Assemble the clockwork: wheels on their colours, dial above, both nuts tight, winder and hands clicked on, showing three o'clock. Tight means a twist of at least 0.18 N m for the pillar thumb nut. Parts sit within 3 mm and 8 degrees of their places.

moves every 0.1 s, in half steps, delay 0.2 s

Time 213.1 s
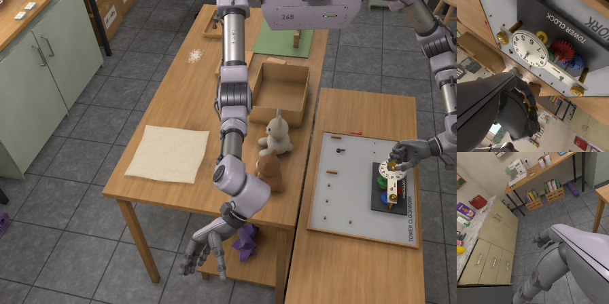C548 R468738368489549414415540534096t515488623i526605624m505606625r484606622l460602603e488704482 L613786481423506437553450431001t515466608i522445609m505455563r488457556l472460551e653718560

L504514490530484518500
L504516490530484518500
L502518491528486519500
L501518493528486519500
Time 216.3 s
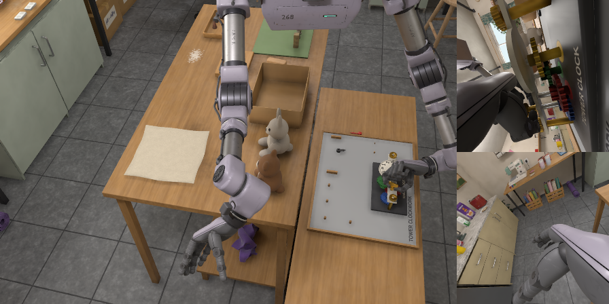C548 R468738368489549414415540534096t515488623i526605624m505606625r484606622l460602603e488704482 L615804476442527423581526447001t515466608i522445609m505455563r488457556l472460551e639728536

Lt500501500i500499500
hold
Lt500501500
Lt500501500i500499500
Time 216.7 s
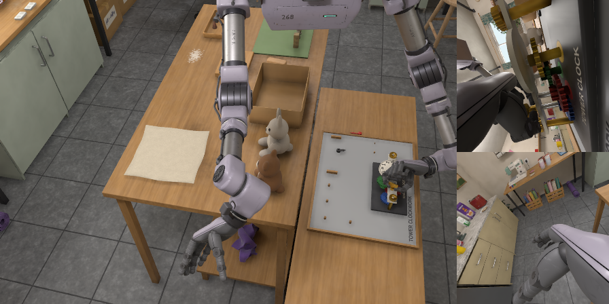C548 R468738368489549414415540534096t515488623i526605624m505606625r484606622l460602603e488704482 L615804477442527424581526447003t516468608i522443610m505455563r488457556l472460551e639728536

Lt500504500i501496500
Lt500507500i501490500m500501504r500501503l500501503
Lm500500506r500501505l500501504
Lt500503500m500500506r500501505l500501504
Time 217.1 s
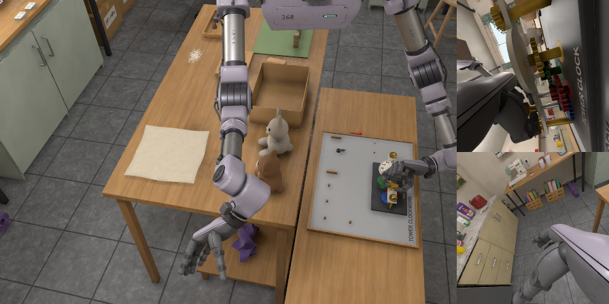C548 R468738368489549414415540534096t515488623i526605624m505606625r484606622l460602603e488704482 L615804476442527423581526447007t516470608i522440610m505455563r488457556l472460551e639728536

Lt500499500i500499500m500500506r500501505l500501505
Lt500499500m500501505r500501505
Lr500501504l500501503
Lm500500502r500501503
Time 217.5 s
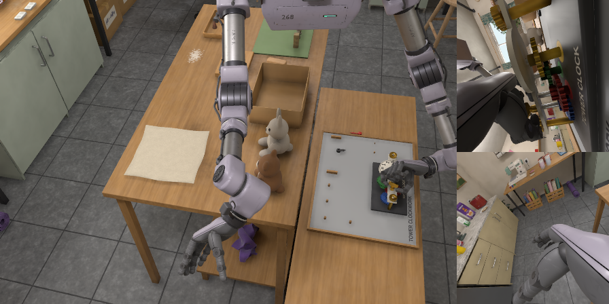C548 R468738368489549414415540534096t515488623i526605624m505606625r484606622l460602603e488704482 L615804476442527423581526447014t516474608i523433610m505456572r489459563l473462558e639728536

L502498501
L503498505l500500501
L508498509
L511496515
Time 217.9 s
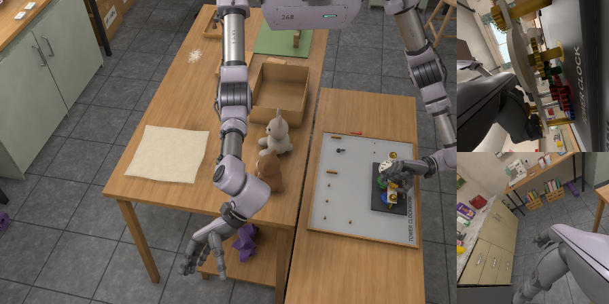C548 R468738368489549414415540534096t515488623i526605624m505606625r484606622l460602603e488704482 L615804477442527424581526447014t516474608i523434610m505456574r489460566l473462559e639728536

L513494516
L509492513
L505490507
L505490504
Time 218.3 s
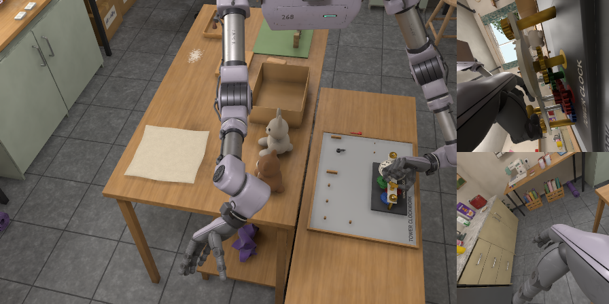C548 R468738368489549414415540534096t515488623i526605624m505606625r484606622l460602603e488704482 L617803480442527424581526447014t516474608i523434610m505456574r489460566l473462560e642727541

L505492504
hold
L499498502
hold
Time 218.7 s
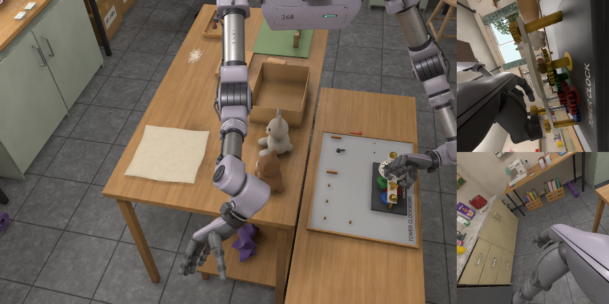C548 R468738368489549414415540534096t515488623i526605624m505606625r484606622l460602603e488704482 L618801481442527424581526447014t516474608i523434610m505456574r489460566l473462560e643726543

L500500500
hold
Lt500503505i500495507m500500506
Lt499514514i501482515m500495525
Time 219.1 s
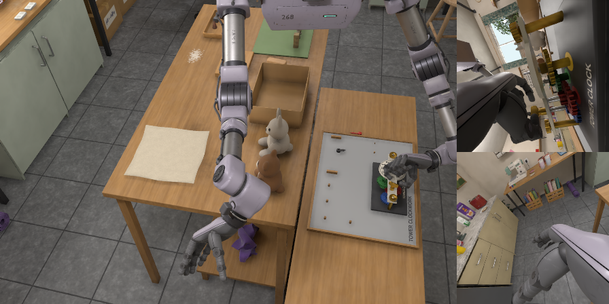C548 R468738368489549414415540534096t515488623i526605624m505606625r484606622l460602603e488704482 L618801481442527423581526447014t516474608i523434610m505456574r489460566l473462560e643726544

Lt499528515i502469514m500470544
Lt500531509i503470506m500446541
Lt501524501i502483500m500446523
Li501492499m500466506
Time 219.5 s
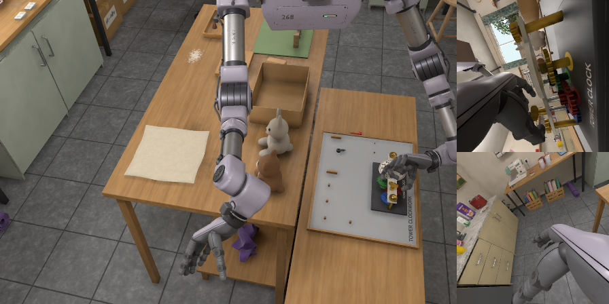C548 R468738368489549414415540534096t515488623i526605624m505606625r484606622l460602603e488704482 L618801481442527423581526447056t514495624i525407626m505440612r489460566l473462560e643726543

Lt500505499m500486500
hold
hold
L502488501488508492500t500495502i500502501m500502500
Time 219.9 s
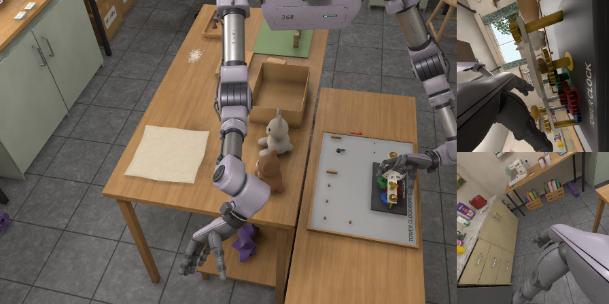C548 R468738368489549414415540534096t515488623i526605624m505606625r484606622l460602603e488704482 L618801481442527424581526447096t515513623i526396625m505394625r489460566l473462560e643726543

L503476500475516486500i500505501m500505500
L504472498465522480500t500495501
L503472497457524476500t500495501i500504500m500505500
L501474498454526476500t500496500i500503500m500505500
